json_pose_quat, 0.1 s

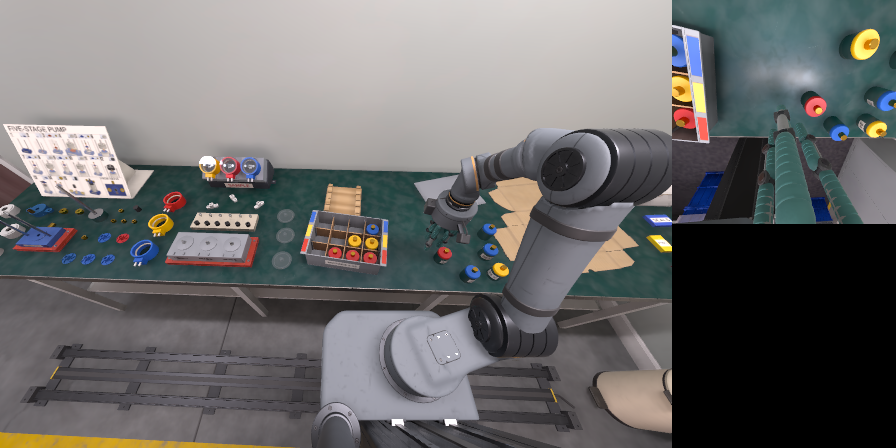R 396 -148 126, -1 0 -100, 70 -72 -1, 36. Base. Head 0 54. Camera 13 169 765, 58 0 -81, 0 -100 0
{"arm": {"position": [0.396, -0.148, 0.126], "rotation": [0.003, -0.926, -0.377, 0.003], "gripper": 0.036}, "base": [0.000, 0.000, 0.000], "head": [0.000, 0.950]}

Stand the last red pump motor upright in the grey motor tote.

{"arm": {"position": [0.396, -0.193, 0.124]}, "head": [-0.002, 0.950]}
